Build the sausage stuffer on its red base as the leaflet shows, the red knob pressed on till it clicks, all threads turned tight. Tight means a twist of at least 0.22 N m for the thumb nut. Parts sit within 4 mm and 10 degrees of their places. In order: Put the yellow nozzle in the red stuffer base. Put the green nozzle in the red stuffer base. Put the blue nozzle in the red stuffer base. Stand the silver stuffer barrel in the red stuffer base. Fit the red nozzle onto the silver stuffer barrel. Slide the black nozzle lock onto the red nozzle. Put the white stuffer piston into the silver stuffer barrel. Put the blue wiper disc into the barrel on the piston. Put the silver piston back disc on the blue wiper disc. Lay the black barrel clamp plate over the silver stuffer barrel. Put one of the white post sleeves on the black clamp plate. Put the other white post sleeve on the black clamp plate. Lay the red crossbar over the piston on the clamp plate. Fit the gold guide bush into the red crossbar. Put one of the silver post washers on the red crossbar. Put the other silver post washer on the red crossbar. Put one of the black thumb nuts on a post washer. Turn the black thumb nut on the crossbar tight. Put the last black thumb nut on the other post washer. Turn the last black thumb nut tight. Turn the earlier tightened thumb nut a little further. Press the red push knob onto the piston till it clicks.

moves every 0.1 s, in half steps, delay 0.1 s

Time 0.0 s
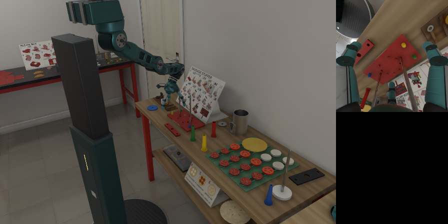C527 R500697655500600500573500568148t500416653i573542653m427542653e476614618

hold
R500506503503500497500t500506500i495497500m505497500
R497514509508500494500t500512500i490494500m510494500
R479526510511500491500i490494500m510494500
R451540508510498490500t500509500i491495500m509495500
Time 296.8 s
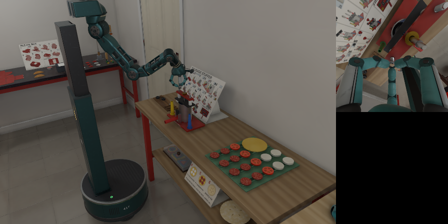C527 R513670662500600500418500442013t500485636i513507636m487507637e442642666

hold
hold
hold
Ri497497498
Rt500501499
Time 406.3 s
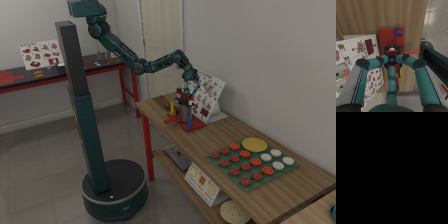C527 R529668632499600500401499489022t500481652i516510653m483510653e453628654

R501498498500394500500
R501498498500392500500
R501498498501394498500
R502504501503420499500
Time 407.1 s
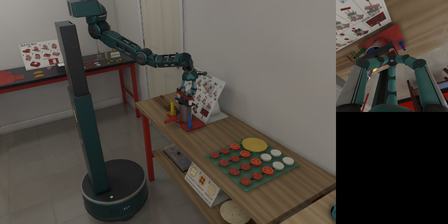C527 R529668631500600500443500418021t500481652i516509653m483510653e459616646

R499510502500602500500
R501510503500608500500
R501510503500610500500i501500500
R502506501498598499500
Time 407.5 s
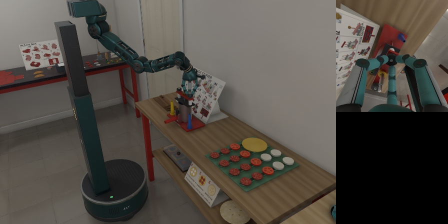C527 R529668631499600501400499490021t500481652i517510653m484509652e453628654

R502498501498556499500t500499500
R502492501498506499500
R500494500498450499500
R499496497500410500500
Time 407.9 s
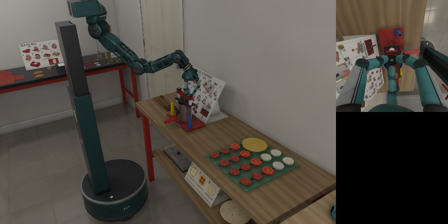C527 R529668632499600500400499505023t500480652i517510653m483510653e453629655

R501498498500394500500t500501500
R503498499501392498500
R503500499501396498500
R502500501500408500500
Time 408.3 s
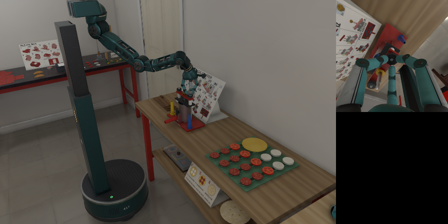C527 R529668631500600499426499433022t500481652i517510653m483510653e458618647

R500508500502446501500
R498514499503490499500
R498510499500540500500
R498510499499578502500
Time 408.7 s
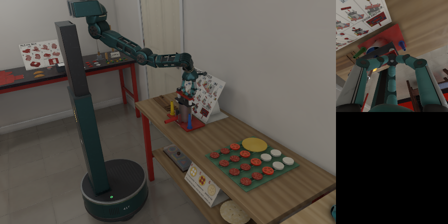C527 R529668631500600500447500415022t500481652i517510652m483510652e460614646

R500510500500598500500
R500510500500608500500i499500500
R500508500498610499500
R500508500498608499500
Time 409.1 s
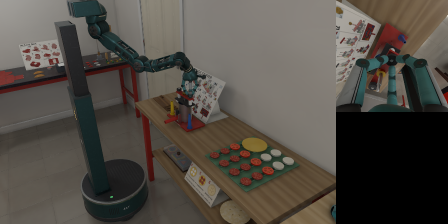C527 R529669631499600500404500472022t500481652i517510652m484509652e453627653

R502502501498574499500
R502494501t500499500
R500492500500470500500
R498494499500422500500
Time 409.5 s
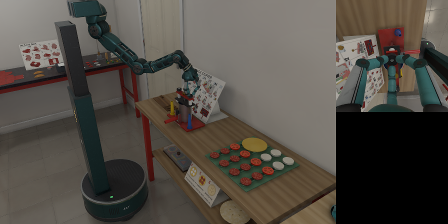C527 R529668632499600500400499503022t500480652i517510653m483510653e453629655

R499498497500400500500
R501498498500394500500t500501500
R503498499501394498500
R503500499501396498500
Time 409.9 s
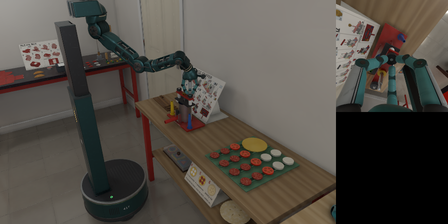C527 R529668631499600499421499439022t500480652i517510653m483510653e457619648

R502498501501428498500
R500498500503470499500
hold
hold
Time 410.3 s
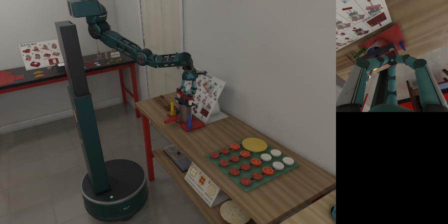C527 R529668631500600501453500412022t500481652i517510653m483510653e461610645

R500506500
R500514500497506501500
R500512500497538501500
R500508500500574500500
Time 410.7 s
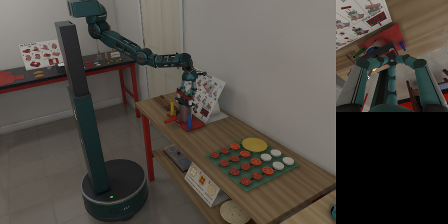C527 R529669631500600499443499418021t500481652i516509652m483510653e460614646

R499508502500596500500
R499508502500606500500i501500500
R501508503500608500500m500500499
R502508501500608500500
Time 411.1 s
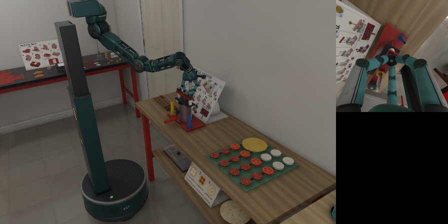C527 R529669631500600500405500470022t500481652i516510652m483510653e453627653

R502502501498576499500t500499500
R500492500498532499500
R500492500500476500500
R500496500499424502500
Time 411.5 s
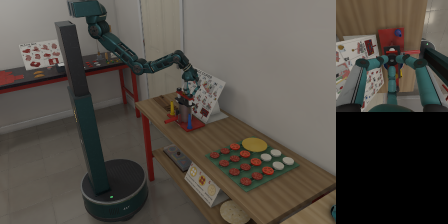C527 R529668632500600500400500504022t500480652i517510652m483510652e453629655

R498498499499398502500
R501498498500394500500t500501500m500500501
R503498499501394498500
R503498499503396499500
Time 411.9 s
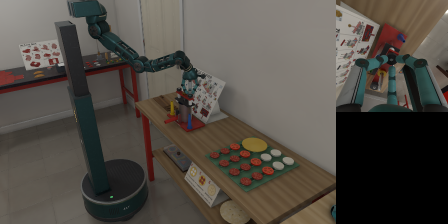C527 R529668631499600499427499432022t500481652i517510652m483510653e457620648

R500504500503426499500
R500512500501468498500
R498514499500516500500
R500510500499560502500
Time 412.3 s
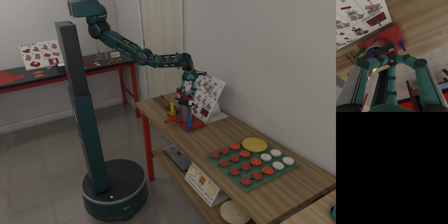C527 R529668631500600500452500412022t500481652i517510652m483510652e461612645

R500508500500586500500
R502508501500600500500
R502508501500608500500
R499508502498610499500t500499500
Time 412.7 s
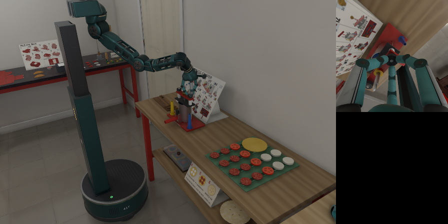C527 R529669631499600500408499460022t500481652i517510652m483510652e454626652

R502506501498596499500
R502498501498556499500
R502490501498506499500i499500501
R500492500500450500500
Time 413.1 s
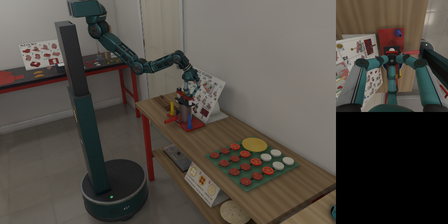C527 R529668632499600500401499512022t500480652i517510652m483510653e453629656

R499496497500410500500
R501498498500396500500i500500499
R501498498501394498500i500500499
R501500498501396498500
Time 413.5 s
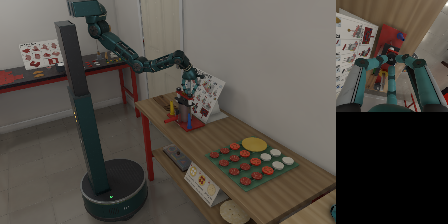C527 R529667631499600499414499448022t500480652i516510653m483510653e456622649

R502502501502406501500
R502508501502446501500
R500512500501492498500
R498510499500540500500
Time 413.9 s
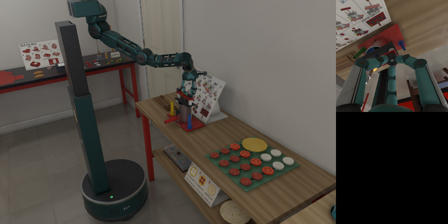C527 R529669631500600500451500413022t500480652i517510652m483510652e461611645

R498510499500574500500
R499508502500594500500t500501500
R501508503500606500500
R502508501498610499500
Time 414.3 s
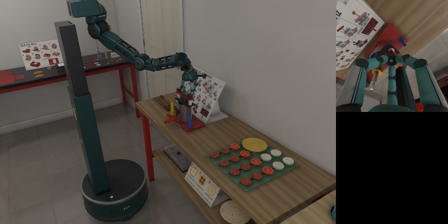C527 R529669631499600500413499451022t500480652i517510652m484509652e454625651

R502508501498608499500
R502502501498578499500
R502494501
R502492501498476499500
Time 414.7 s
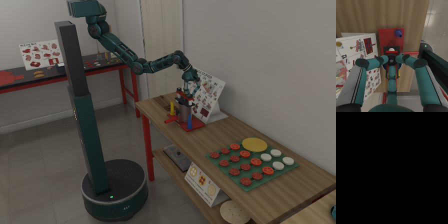C527 R529668631499600500401499513022t500481652i517510652m483510653e453630656

R500494500500426500500
R499498497500400500500
R501498498501394498500
R502498501501394498500
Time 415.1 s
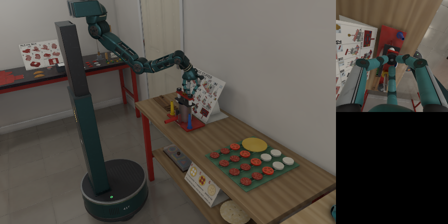C527 R529668631499600499409499457022t500481652i517510652m483510653e455623650

R503498499500396500500
R503504499502424501500
R500512500503468499500
R498514499500516500500
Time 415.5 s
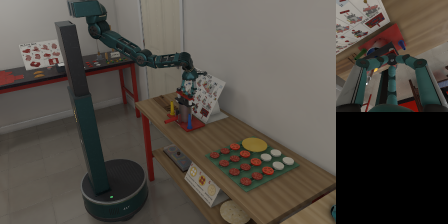C527 R529668631500600500453500412022t500481652i517510652m483510653e462610645

R498510499500560500500
R499510502500586500500
R502510501500600500500
R502508501500608500500
